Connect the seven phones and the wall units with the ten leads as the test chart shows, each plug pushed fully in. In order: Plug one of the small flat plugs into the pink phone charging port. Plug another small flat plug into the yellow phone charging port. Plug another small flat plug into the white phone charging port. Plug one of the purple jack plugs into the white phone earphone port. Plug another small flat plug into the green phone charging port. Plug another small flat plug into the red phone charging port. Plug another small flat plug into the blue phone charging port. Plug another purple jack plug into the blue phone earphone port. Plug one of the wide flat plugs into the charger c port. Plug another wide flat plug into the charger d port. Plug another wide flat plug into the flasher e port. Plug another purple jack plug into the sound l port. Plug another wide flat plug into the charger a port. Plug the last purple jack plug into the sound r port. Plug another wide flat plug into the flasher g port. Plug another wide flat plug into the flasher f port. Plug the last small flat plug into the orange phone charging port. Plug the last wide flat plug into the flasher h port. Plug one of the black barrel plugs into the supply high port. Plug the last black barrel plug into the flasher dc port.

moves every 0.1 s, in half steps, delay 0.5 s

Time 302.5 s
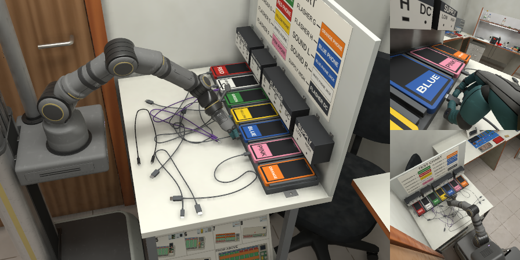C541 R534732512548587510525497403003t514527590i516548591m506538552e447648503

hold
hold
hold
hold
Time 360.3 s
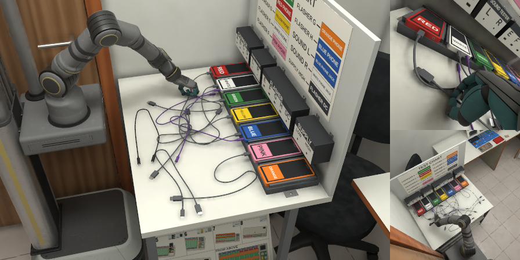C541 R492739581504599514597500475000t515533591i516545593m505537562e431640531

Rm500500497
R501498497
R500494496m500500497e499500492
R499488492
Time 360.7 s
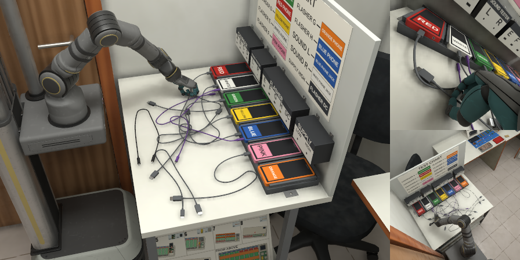C541 R492739581504599514597500475000t515533590i518544592m505537560e431640531

R498484486t501508495i502492495m500500498
R497482484t501505497i501494497m500500498
R497480484t501504498i501495498
R496484486m500501498
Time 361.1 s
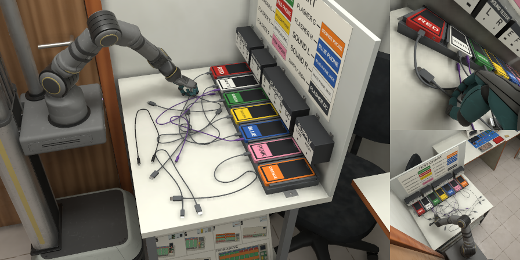C541 R492739581504599514597500475000t515534590i516544592m506537557e431640531

Rm500501499
hold
hold
hold
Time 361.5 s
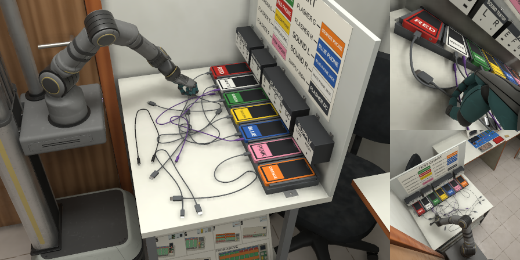C541 R492737579504599514597500475000t515533590i516544592m506537555e430639529

hold
hold
R498488496493498503500
R497478493485496504500
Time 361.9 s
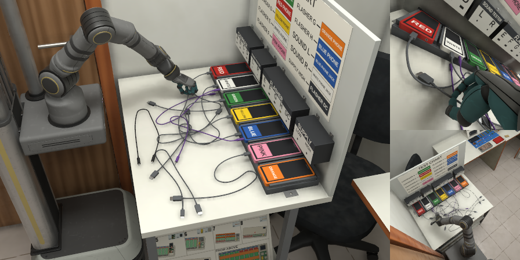C541 R492735577504599514597500475000t515533591i516544592m506538553e427637529

R493464490476492504500
R492458486469490504500
R490454482464490507500
R488454483465490509500
R490460487469492509500
R493468488476492506500
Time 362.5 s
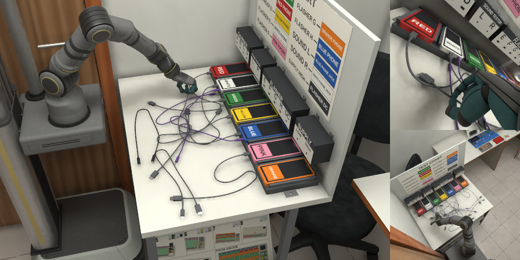C541 R491733577502600508597500476000t515533591i516544592m506538553e427636529

R495482493
hold
R500496500498500501500
R502498499
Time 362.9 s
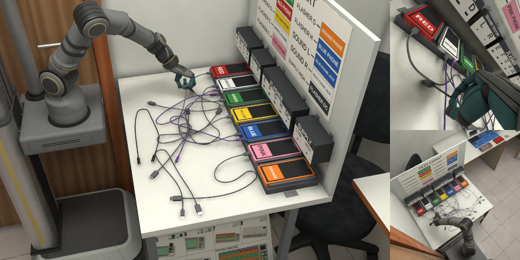C541 R489725573498599488598499483000t515533591i516544592m506538553e423633532

hold
hold
hold
R499500498500498500500
